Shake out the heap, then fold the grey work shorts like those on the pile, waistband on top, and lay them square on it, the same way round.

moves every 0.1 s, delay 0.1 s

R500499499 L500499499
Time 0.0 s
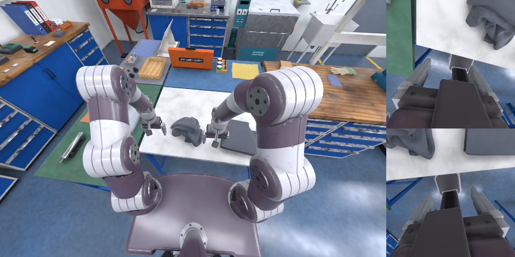C557 R522657332500600500600500495094e533541295 L440666353500600500600500495094e444551314

R499501500 L501501500500502500500
R496504502501500500497 L501503502501506499500
R493507504502500500500 L501505504502509498500
R492508505502500500500 L501506505502511498500
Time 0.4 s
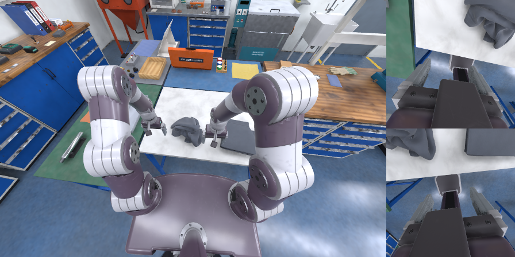C557 R520658333500600500600500495091e532542296 L441667354501600501599499488094e443551314

R492509506502500500500 L501506506502512498500
R491510506502500500495 L501507506502513498497
R490510507503500500500 L501508507502514497500
R490510507503500500497 L502508507502514497500
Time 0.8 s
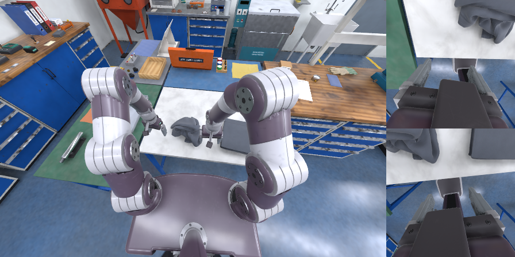C557 R516663336501600504600499495086e528546301 L441671357506600503594495467091e442555318

R489511507503500501500 L502508507503515497500
R488512508503500501500 L501509508503516497500
R488512509503500500500 L501510508503517497500
R488513509503500500495 L502510508503517497497
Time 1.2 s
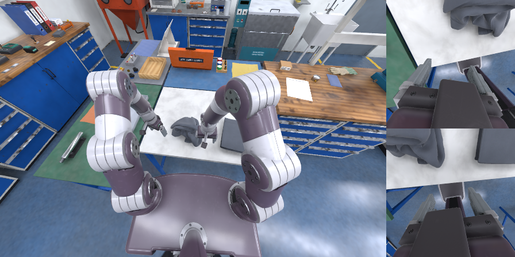C557 R511668340501600507600500495083e525549304 L442675361511599504585493447091e440558321

R487514508503500500500 L502510509503517497507
R487514509503500500497 L502510509503518497500
R487513509503500501500 L502510508503518497500
R487513509503500501497 L502510508503518497497
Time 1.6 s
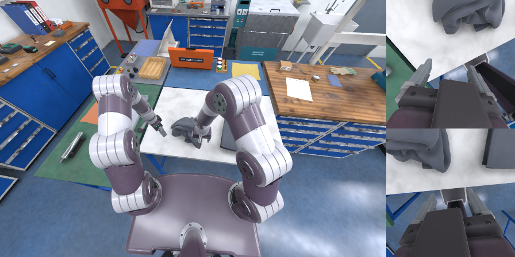C557 R504676345501599512600500495075e519556309 L442681365517598504564492424088e438565326

R488514509503500500500 L502510508503518496500
R487513509504500500497 L502510508503518496500
R487513509504500500500 L502510508503518497500
R488513508503500500497 L502510508503518497500
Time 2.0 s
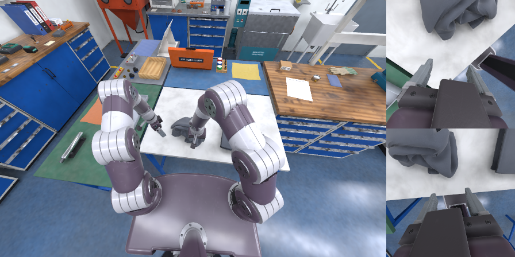C557 R499682349501599516600500495069e514563312 L443686369524597502539492408085e436572329

R488513509503500500500 L502509508503517497500
R488512509503500501500 L502509508503517497497
R489511508503500501500 L502509507503516497500
R490511508503500500496 L502509506503515497500
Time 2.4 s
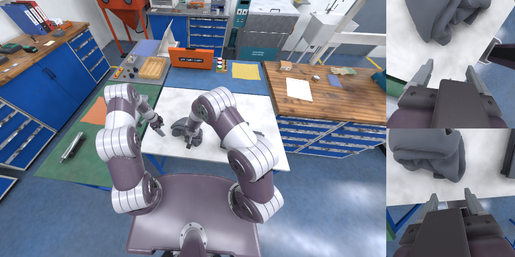C557 R493688353501598520600500495066e510570314 L444691373529596498513494401082e435579333

R490511507503500500500 L501508506503514497500
R490510506503500500500 L501507506502514498500
R491509506 L502507506502513498500
R492508506502500500496 L502507505502512498503
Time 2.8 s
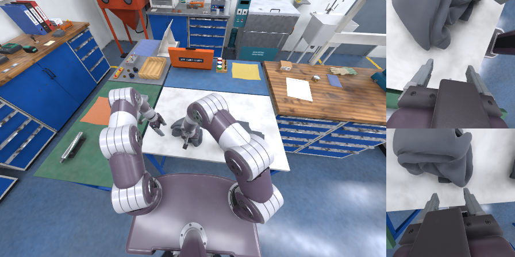C557 R488693357502597523600499494062e506576315 L444695376532595494491497400082e434586336

R493507506 L501505504502510498500
R494507504502500501500 L501504503502509498495
R496504502 L501503502502506499500
R499501500 L501501500501502500500
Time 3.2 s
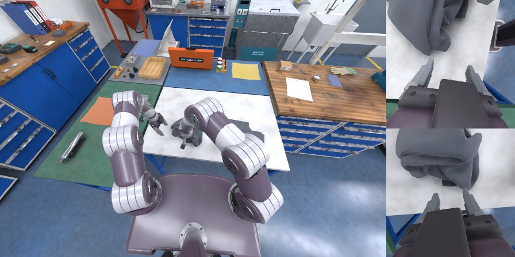C557 R485696359501597525600500494058e505580316 L444697378534594492478500402080e433590337

hold
hold
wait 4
R502498498 L502498498
L502497498
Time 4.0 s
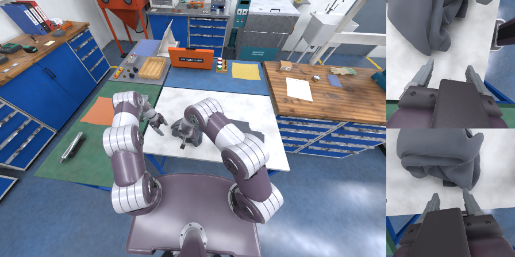C557 R485696359501597525600500494058e505580316 L444697378533594492478500403080e433590337

hold
hold
R501500499 L501500499500501500503
R500503499 L504502500
